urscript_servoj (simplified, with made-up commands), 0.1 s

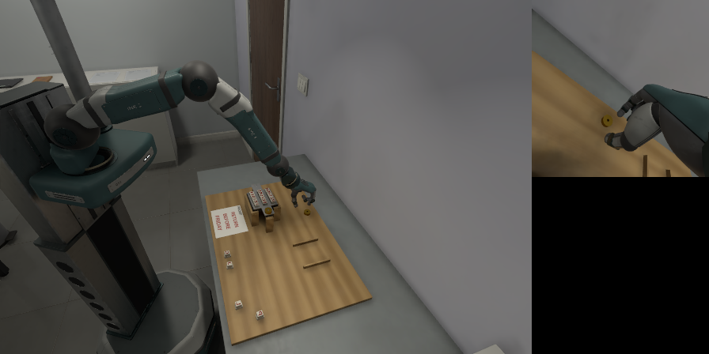R joints -24 67 82 -6 0, 652 278 76, -1 0 -100, 92 40 -1, 24, tips 15 20 124, 15 74 125, 7 44 74. Torso joints 790. Base. Camera 667 -475 773, -17 77 -61, 98 22 1
servoj([-0.4149, 1.1742, 1.4295, -0.1013, 0.0032])
rq_move(192)
set_thumb([0.015, 0.020, 0.124])
set_index([0.015, 0.074, 0.125])
set_middle([0.007, 0.044, 0.074])
set_torso([0.790])
set_base([0.000, 0.000, 0.0000])

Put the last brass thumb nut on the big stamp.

servoj([-0.4195, 1.2674, 1.2934, -0.0673, 0.0024])
rq_move(191)
set_base([0.000, 0.000, 0.0004])
